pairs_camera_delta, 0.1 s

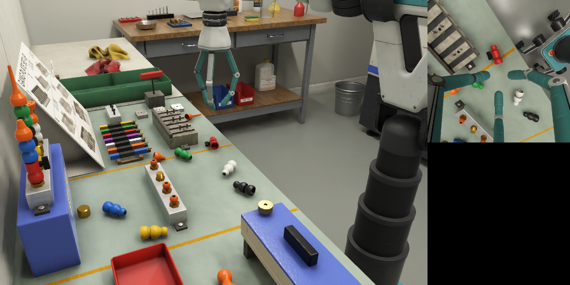R 2 -106 982, 0 89 45, 74 30 -60, 34, tips 0 -24 200, 21 12 200, -20 12 200. Base. Camera 510, -1 -88 -47

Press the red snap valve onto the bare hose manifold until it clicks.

position x=+1 y=+35 z=+19 rotation rx=-9.7 ry=-13.8 rz=+2.8 grip=+2 thumb thumb_x=+0 thumb_y=+0 thumb_z=+0 index index_x=+1 index_y=+0 index_z=+0 middle middle_x=-1 middle_y=+0 middle_z=+0 | base forward=+0 left=+0 turn_left=+0.0
